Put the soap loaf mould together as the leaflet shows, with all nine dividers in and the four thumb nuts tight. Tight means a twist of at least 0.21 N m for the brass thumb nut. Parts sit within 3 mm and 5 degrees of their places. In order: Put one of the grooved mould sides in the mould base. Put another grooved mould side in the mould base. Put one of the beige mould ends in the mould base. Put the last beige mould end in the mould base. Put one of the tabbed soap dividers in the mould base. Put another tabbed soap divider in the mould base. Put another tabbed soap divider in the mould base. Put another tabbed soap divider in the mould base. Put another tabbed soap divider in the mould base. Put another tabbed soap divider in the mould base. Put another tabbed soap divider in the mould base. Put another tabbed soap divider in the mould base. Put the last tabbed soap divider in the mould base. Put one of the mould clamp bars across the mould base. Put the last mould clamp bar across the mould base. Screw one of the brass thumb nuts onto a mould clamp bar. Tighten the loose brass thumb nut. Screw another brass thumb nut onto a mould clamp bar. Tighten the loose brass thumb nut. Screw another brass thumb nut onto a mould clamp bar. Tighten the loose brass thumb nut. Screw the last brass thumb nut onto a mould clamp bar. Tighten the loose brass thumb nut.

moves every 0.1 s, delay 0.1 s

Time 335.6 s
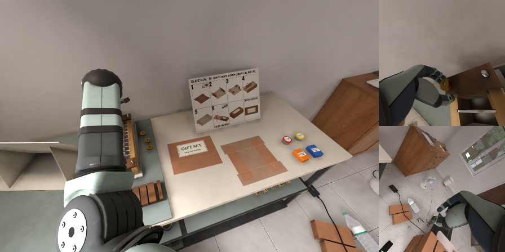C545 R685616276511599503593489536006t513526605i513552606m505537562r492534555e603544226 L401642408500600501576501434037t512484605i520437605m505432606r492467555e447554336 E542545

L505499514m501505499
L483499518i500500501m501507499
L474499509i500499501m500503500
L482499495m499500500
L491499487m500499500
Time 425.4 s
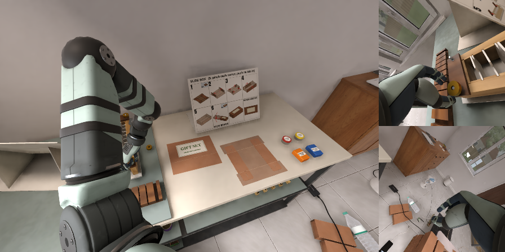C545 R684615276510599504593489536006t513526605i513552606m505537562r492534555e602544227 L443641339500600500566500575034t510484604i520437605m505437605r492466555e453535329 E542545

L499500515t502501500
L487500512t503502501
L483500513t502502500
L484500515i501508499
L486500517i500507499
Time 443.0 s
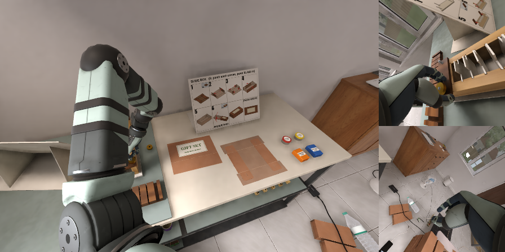C545 R684616276510599503593489535006t513526605i513552606m505537562r492534555e602544226 L438643349500600500566500575035t513484604i520439605m505435605r492466555e453538331 E542545

L491499474m500501500
L505498484
L512499490
L513499489t495498500
L513499486
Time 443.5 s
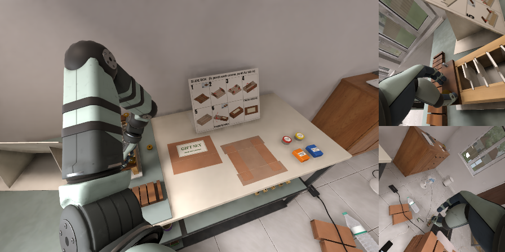C545 R684615276511599503593489535006t513526605i513552606m505537562r492534555e602544226 L437643340500600501566500576035t522486604i520437605m506437605r492466555e450536328 E542545

L513499486t488498501
L510499498t484497501
L506499511t479495501
L502499512t484492499
Lt491495498
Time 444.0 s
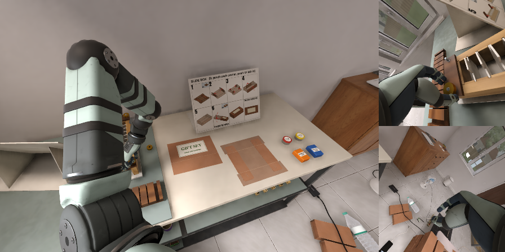C545 R684616276510599504593489535006t513526605i513552606m505537562r492534555e601544226 L440642342500600500566500575034t511484605i520437605m506437605r492466555e452536330 E542545

Lt500499499
Lt504501500
L499499499t505502501
hold
hold
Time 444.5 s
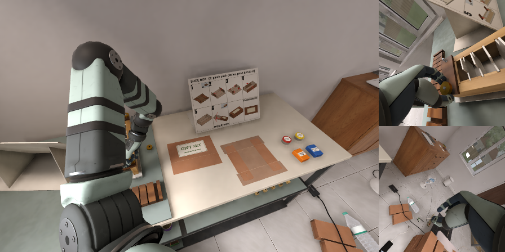C545 R684616276511599503593489535006t513526605i513552606m505537562r492534555e602544226 L440643343500600500566500575034t512484604i520437605m506437605r492466555e452537329 E542545

hold
Lt500498500i500501500m500502500
L500500499t500494500i500504500m500505500
hold
L500499499t500495500i500504500m500505500
Lt500501500i500504500m500505500
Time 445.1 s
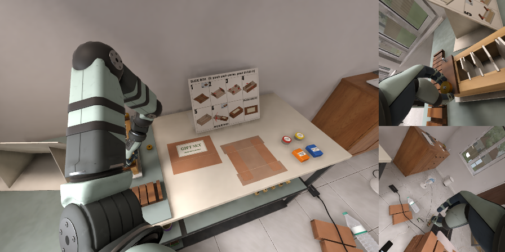C545 R684616276510599503593489536006t513526605i513552606m505537562r492534555e602544226 L440643343500600500566500575026t513480605i520441605m506442605r492466555e452537330 E542545

Lt500501500i500504500m500501500
Li500504500
Lt501493499i500502500m500504499
Lt502480495i499507498m499510497r500500498
Lt503473491i498511496m499513495
Lt502475491i498512496r500500497
Li498513496m500513494
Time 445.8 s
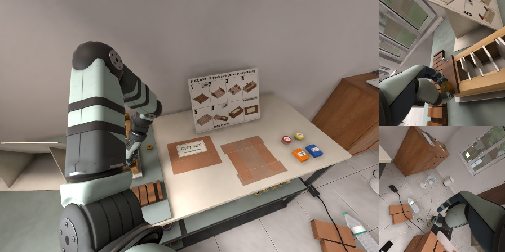C545 R684616276510599503593489536006t513526605i513552606m505537562r492534555e602544226 L440643343500600500566500575021t512478604i520444605m505444605r492466553e452537329 E542545

Lr500500498
Lr500500498
Lm499513495r500500498
hold
Lr500500498
hold
L500499499
L500499499500501500500r500499498
L500499499500505500500
L500499499500509500500
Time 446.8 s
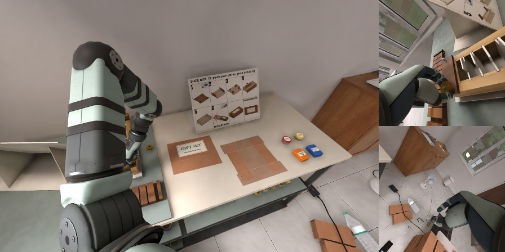C545 R684616276510599503593489536006t513526605i513552606m505537562r492534555e602544226 L440643343500600500567500574021t512478604i519444605m504445605r492466548e453536330 E542545

L500499499500511500500
L499499499500511500500r500499499
L499499499501511500500t502473490i499515495m500514494
L499499500501512500500t501470487i499517494m500515493r500499500
L499499500500512500500t501467485i498518493m501516492
